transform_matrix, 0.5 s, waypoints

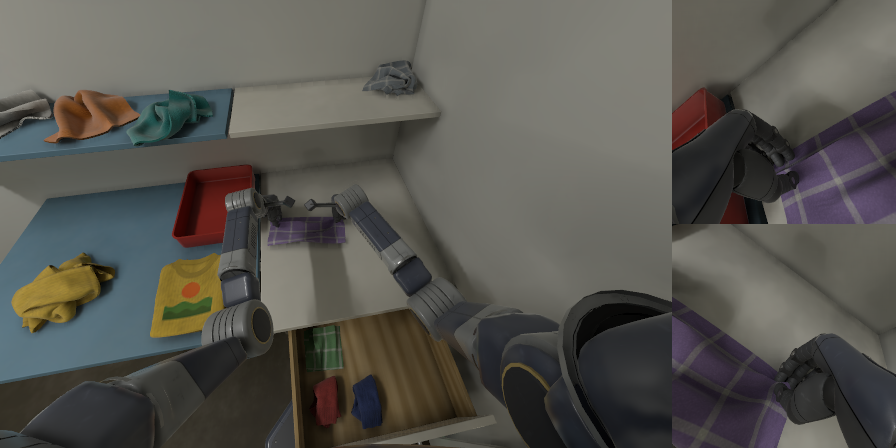R 637 -113 773, -1 5 -100, 100 -9 -1, 0, tips 16 46 119, 21 59 123, 4 56 122, -13 58 121, -28 60 109. L 668 85 776, -2 -9 -100, -99 12 1, 12, tips 15 -32 125, 21 -59 126, 4 -59 125, -13 -60 122, -27 -63 109. Base. Head -10 52. Camera 111 -18 1441, 60 -10 -79, -17 -98 0
right matrix: 0.090 0.996 -0.008 0.637 0.995 -0.090 0.053 -0.113 0.052 -0.013 -0.999 0.773; gripper: 0.000; thumb: 0.016 0.046 0.119; index: 0.021 0.059 0.123; middle: 0.004 0.056 0.122; ring: -0.013 0.058 0.121; little: -0.028 0.060 0.109
left matrix: -0.119 -0.993 -0.022 0.668 -0.989 0.120 -0.086 0.085 0.089 0.012 -0.996 0.776; gripper: 0.012; thumb: 0.015 -0.032 0.125; index: 0.021 -0.059 0.126; middle: 0.004 -0.059 0.125; ring: -0.013 -0.060 0.122; little: -0.027 -0.063 0.109
base: 0.000 0.000 0.000
head: -0.174 0.906

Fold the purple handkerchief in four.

right matrix: 0.091 0.996 -0.015 0.636 0.995 -0.090 0.052 -0.113 0.050 -0.020 -0.999 0.768; thumb: 0.020 0.072 0.105; index: 0.020 0.040 0.117; middle: 0.005 0.048 0.120; ring: -0.013 0.055 0.121; little: -0.028 0.056 0.109
left matrix: -0.125 -0.991 0.043 0.667 -0.988 0.120 -0.093 0.085 0.087 -0.054 -0.995 0.771; gripper: 0.000; thumb: 0.015 -0.043 0.124; index: 0.021 -0.048 0.125; middle: 0.004 -0.050 0.125; ring: -0.013 -0.048 0.122; little: -0.028 -0.055 0.109
